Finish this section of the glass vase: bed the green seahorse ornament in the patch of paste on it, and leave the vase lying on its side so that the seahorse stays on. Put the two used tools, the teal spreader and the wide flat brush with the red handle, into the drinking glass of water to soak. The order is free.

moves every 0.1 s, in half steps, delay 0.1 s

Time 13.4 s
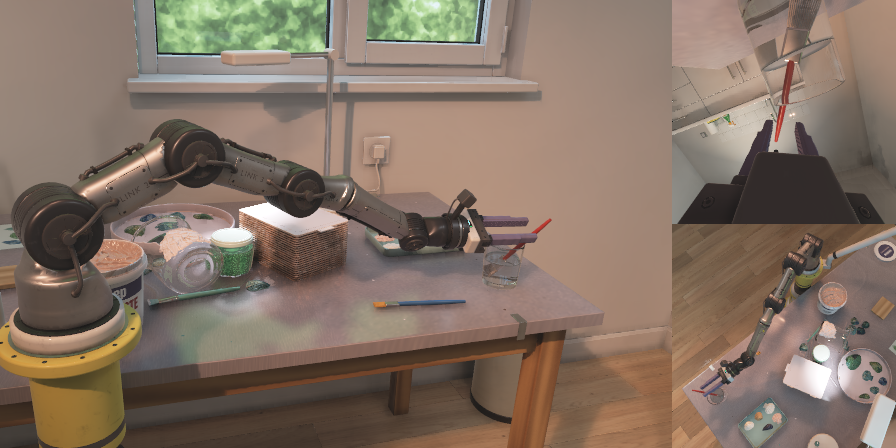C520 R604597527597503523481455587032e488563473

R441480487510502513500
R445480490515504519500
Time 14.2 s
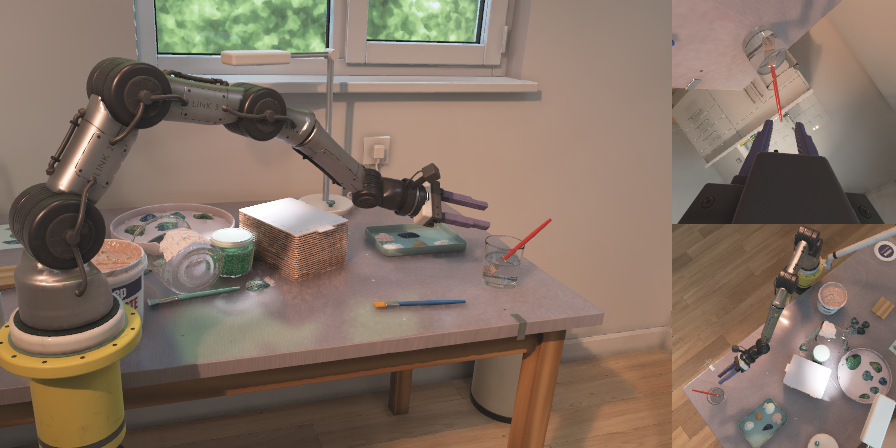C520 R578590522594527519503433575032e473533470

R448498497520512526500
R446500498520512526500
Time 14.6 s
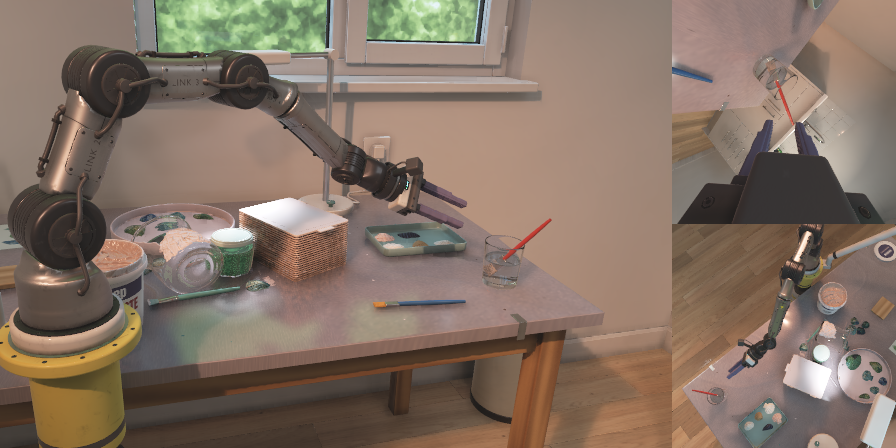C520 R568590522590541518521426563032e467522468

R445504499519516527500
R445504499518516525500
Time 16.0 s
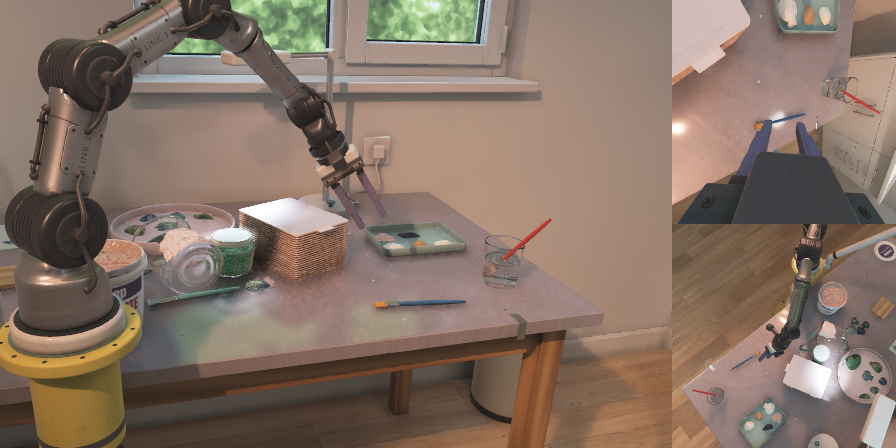C520 R525594520553585505585447502035e455501468

hold
hold
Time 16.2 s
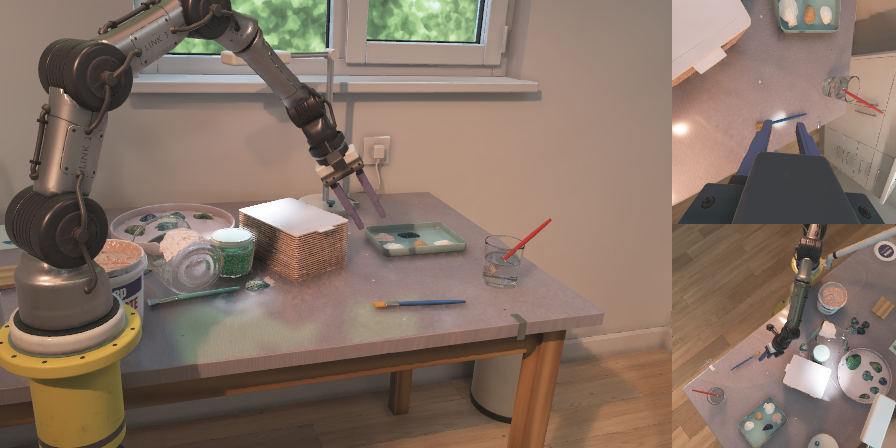C520 R525594520553585505585447502035e455501468

hold
R476504500504512509500
R450508501506522519500
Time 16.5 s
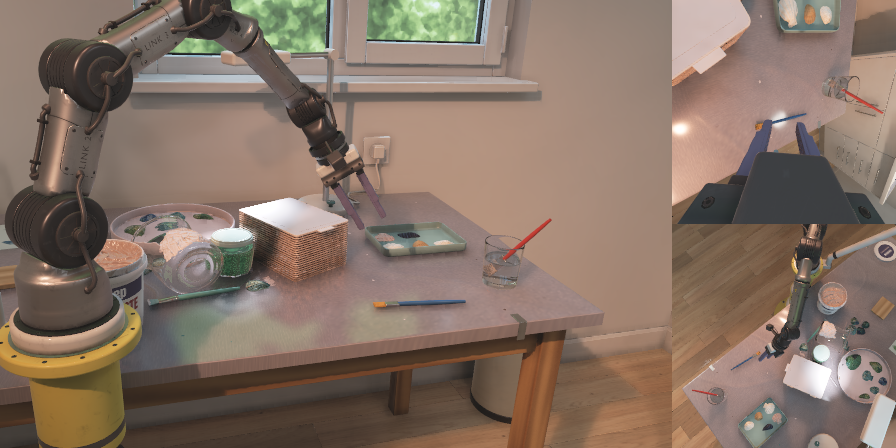C520 R525594520553585505585447502035e455501468

R441510500508526523500
R440512498508528523500
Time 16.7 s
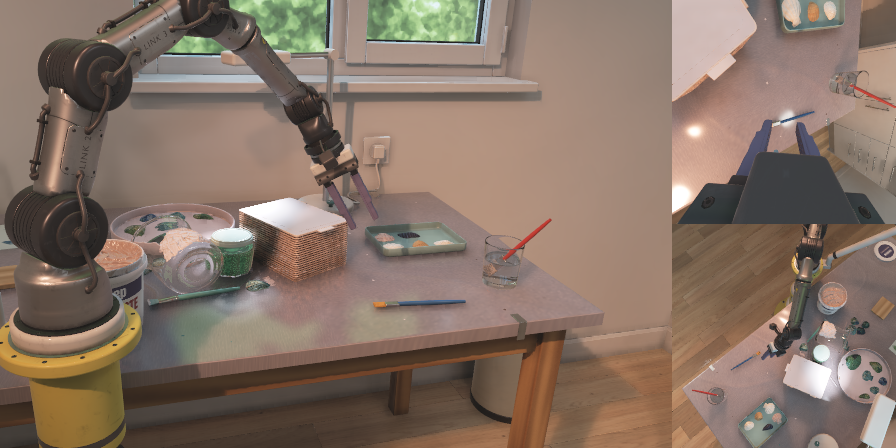C520 R521595520549587504587452495035e454500469

R441510500506530524500
R443512499504530524500
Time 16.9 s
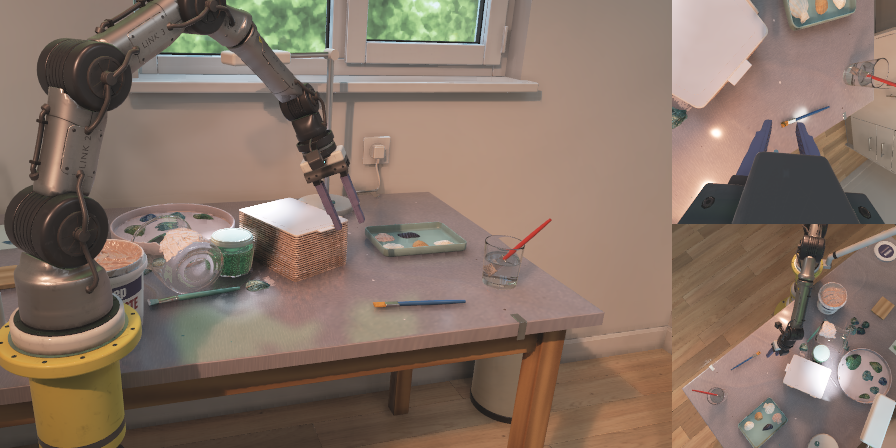C520 R515596520541591502590460485035e453499469

R443512499504528523500
R443512499503528521500
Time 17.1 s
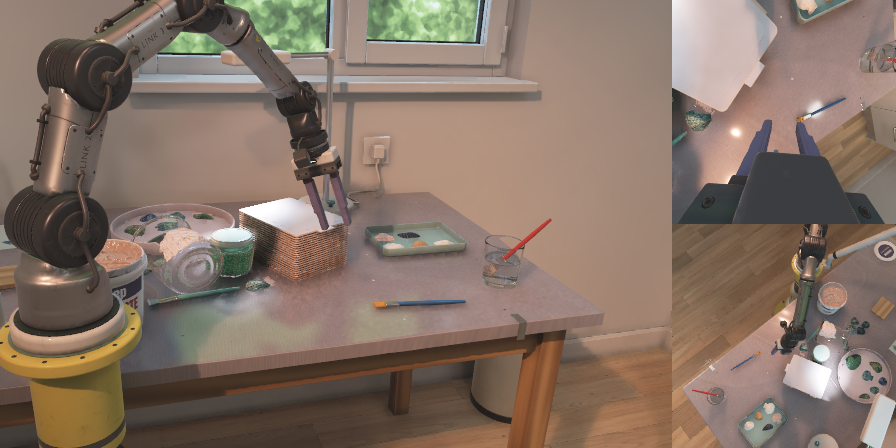C520 R508597520533594500591468473035e452499470

R444514501501528522500
R443514499499530522500
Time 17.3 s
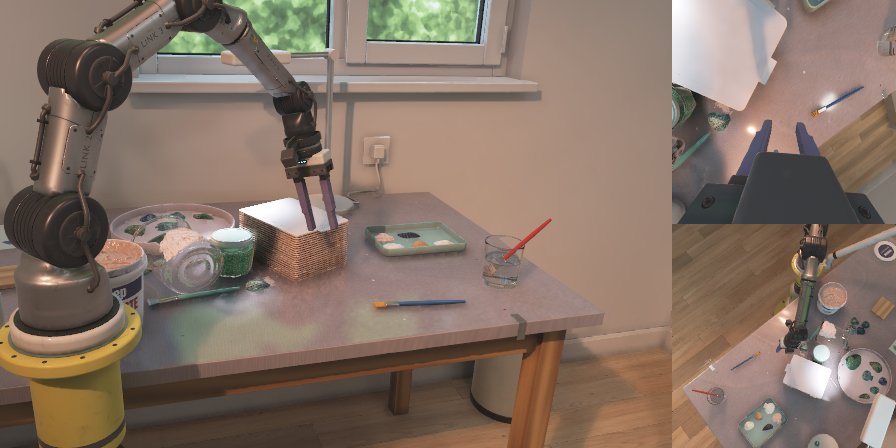C520 R502598520525597498590476463035e451499470

R443514499499530522500
R445514499498530521500
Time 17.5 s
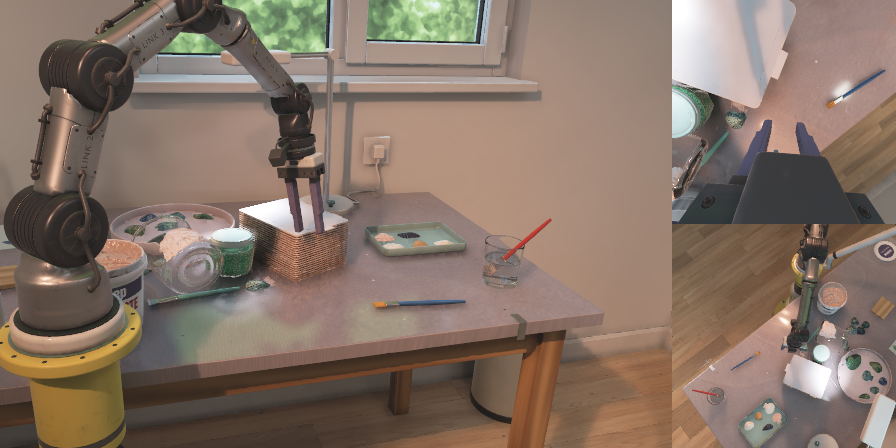C520 R494600520514599495585485450035e451499471

R445516499496530520500
R445516500496528520500
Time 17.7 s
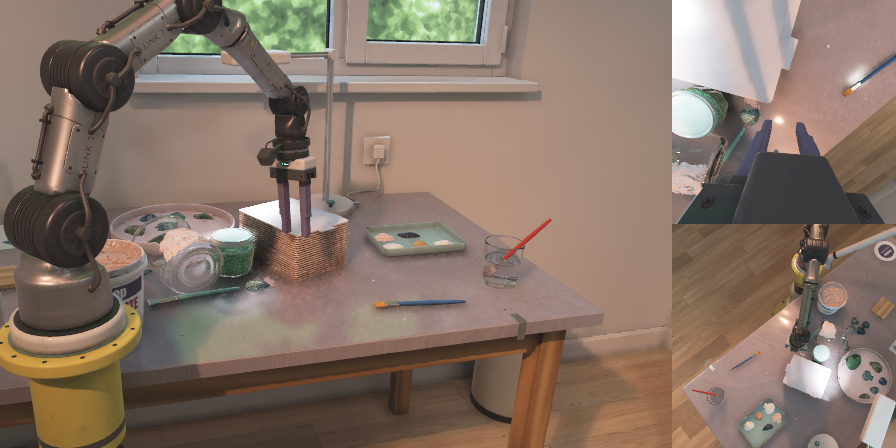C520 R487602519506600493580491441035e451500472

R447516500496528520500
R446518498494530520500
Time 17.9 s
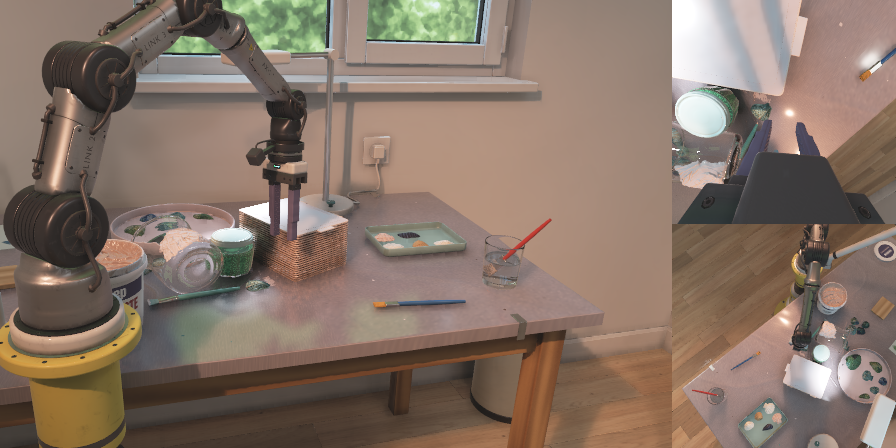C520 R481604519497600491573496432035e451501473

R446522498491530519500
R449524499490528517500
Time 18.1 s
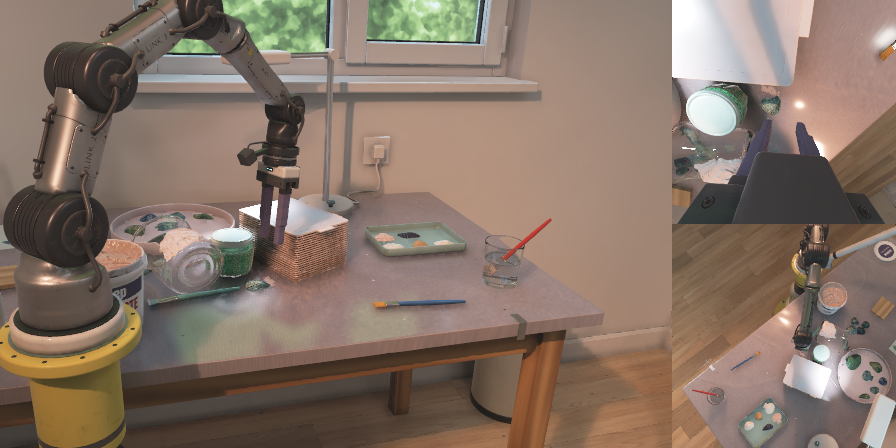C520 R477605519491599490567498426035e451502475

R453528499490526517500
R459534496490524517500
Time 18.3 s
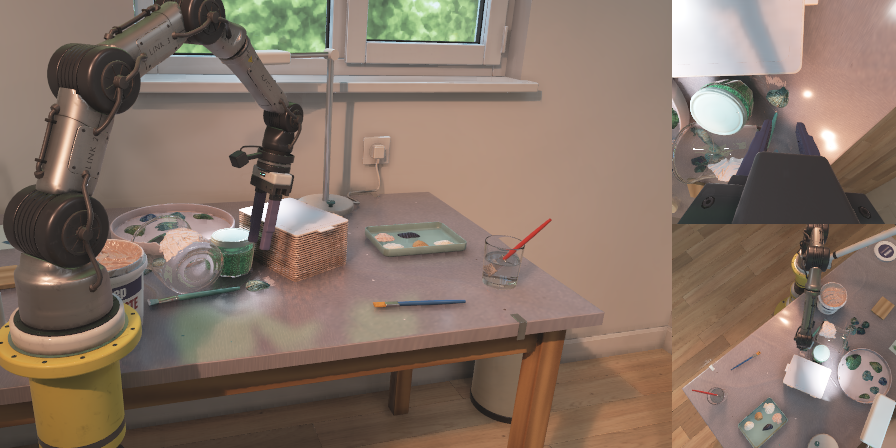C520 R469608519481597487556500417035e452504477

R469536494492518512500
R478536495496512506500
